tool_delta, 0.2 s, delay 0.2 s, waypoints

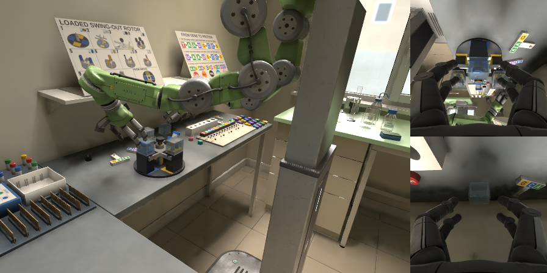R -153 426 1374, -53 77 37, -58 0 -82, 71, tips 19 -44 147, 18 44 147, -18 44 146, -18 -44 146. L -244 355 874, 29 86 42, -81 -1 58, 77, tips 18 47 146, 18 -46 146, -18 -47 147, -18 47 146. Base. Camera 527, 2 35 94, 100 -7 0

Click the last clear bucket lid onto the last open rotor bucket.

R500502538500500500501t500500500i500501500m500501500r500500500 L500499500501501499501t500500500i500500500m500500500r500501500 B500500500
